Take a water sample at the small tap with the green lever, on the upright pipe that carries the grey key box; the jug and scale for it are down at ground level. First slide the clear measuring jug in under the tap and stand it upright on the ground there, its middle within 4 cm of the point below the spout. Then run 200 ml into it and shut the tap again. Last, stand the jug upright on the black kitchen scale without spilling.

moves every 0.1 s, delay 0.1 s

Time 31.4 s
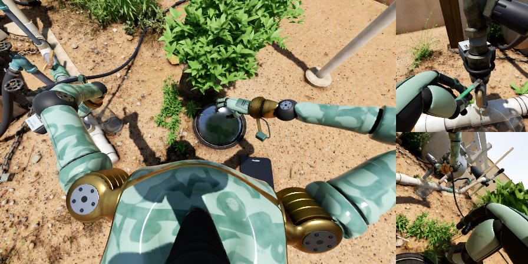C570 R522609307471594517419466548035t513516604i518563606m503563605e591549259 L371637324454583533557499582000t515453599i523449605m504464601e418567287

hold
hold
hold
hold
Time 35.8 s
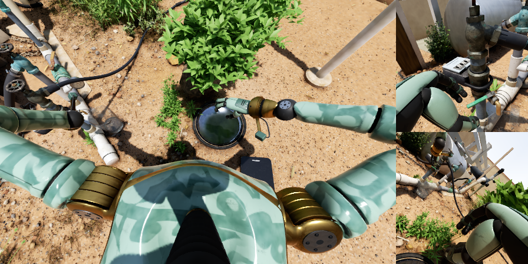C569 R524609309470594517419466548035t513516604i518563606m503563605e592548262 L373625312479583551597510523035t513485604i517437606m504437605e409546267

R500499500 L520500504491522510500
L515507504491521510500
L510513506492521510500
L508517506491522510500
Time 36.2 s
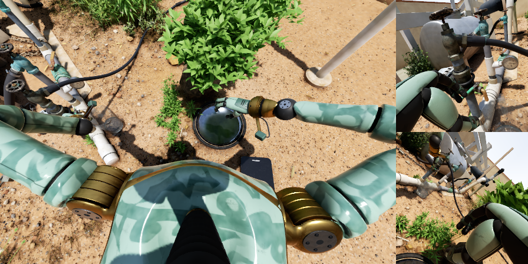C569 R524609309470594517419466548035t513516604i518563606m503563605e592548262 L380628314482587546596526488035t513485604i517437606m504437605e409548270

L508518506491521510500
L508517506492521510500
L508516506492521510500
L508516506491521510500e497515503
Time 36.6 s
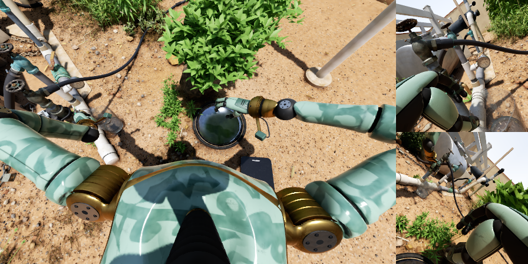C569 R524609309471594517419466548035t513516604i518563606m503563605e592548262 L383636317481590539581537454035t513485604i517437606m504437605e408555273

L507517506491521510500e498516504
L500515504491522510500
L493514502491522510500
L490513502492521510500
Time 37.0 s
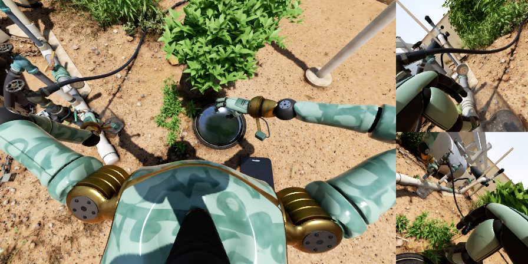C569 R524609309470594517419466548035t513516604i518563606m503563605e592548262 L383644319479592533555539426035t513485604i517437606m504437605e407561274

L489513502492521510500
L489512501492519510500
L491510500493516508500
L495505500496510505500
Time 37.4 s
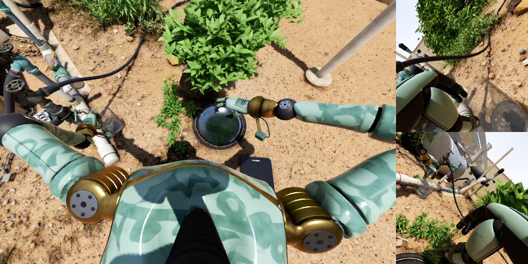C569 R524609309471594517419466548035t513516604i518563606m503563605e592548262 L378650319475592528525535409035t513485604i517437606m504437605e406566274

hold
L500499500500500500500
hold
L500500499t500496500i500505500m500504500
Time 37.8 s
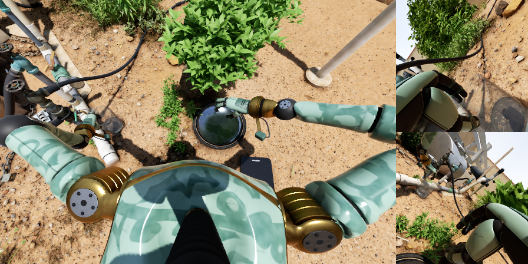C569 R524609309470594517419466548035t513516604i518563606m503563605e592548262 L378650319474592528522534408035t513485604i517437606m504437605e406567274

L497508499t500495500i500506500m500505500
L494517498i500506500
L495521498t500496500i500506500m500505500
L498522499t500497500i500506500m500505500
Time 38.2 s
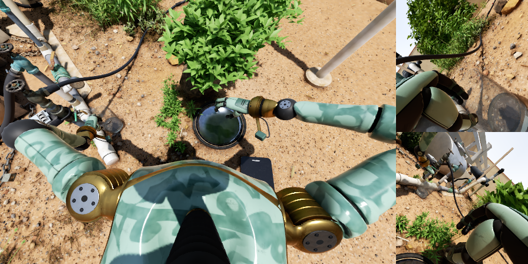C569 R524609309471594517419466548035t513516604i518563606m503563605e592548262 L376657319474592528522534408024t513480604i517443606m504442605e406574274

L500521499t500497500i500506500m500505500
L501518499500500499500t500497500i500506500m500505500
L501510500t500496500i500506499m500505500
L500503500i500506499m500505500
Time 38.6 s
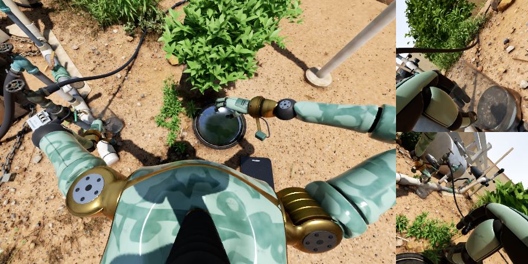C569 R524609309471594517419466548035t513516604i518563606m503563605e592548262 L376664319475593528522534408014t513476604i517451606m504449605e409582276

Lt500496500i500506500m500505500
Lt500496500m500505500
Lt500496500i500504500m500505500
Lt500496500i500501499m500505500
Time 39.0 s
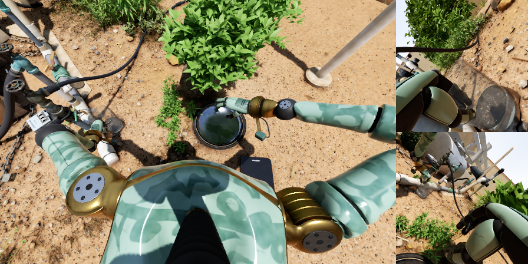C569 R524609309470594517419466548035t513516604i518563606m503563605e592548262 L376664319475593528522534408004t513472604i517455606m504455605e409582276

Lt500496500
Lt500496500m500500499
Lt499500500i500501500m500502499
L501498499t500496498i500505498m500504498
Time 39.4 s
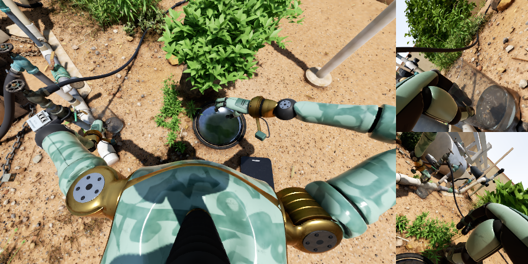C569 R524609309470594517419466548035t513516604i518563606m503563605e592548262 L376665319475593528522534408001t513469605i518455605m504455606e409582276

L503492500503500501500t501491497i499509497m500506498
L505486500506500502500t501487495i499510496m500507497
L510485499507500502500i499508497
L516486499506500501500i500507497m501505497
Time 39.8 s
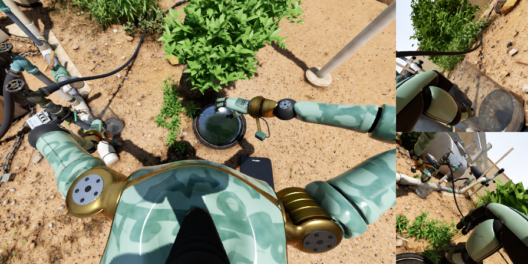C569 R524608309471594517419466548035t513516604i518563606m503563605e593548262 L379660318473590534521540411000t512470604i517458604m503457606e407579274

L523489498
L530494497t504486495i500505498
L532496496
L532496495501502500500e501498502
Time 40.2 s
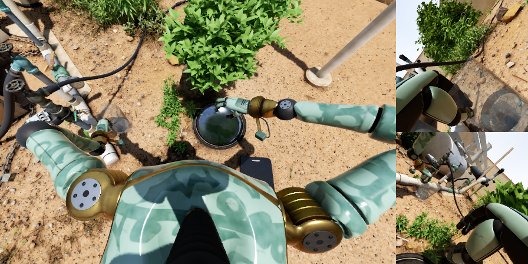C569 R524609309471594517419466548035t513516604i518563606m503563605e593548262 L391658317473589536522542412000t511470604i518459604m504455606e407575275

L528491492501508500500e496495495
L523485489501515500500e494488492
L520480487501520500500
L519478485501524500500
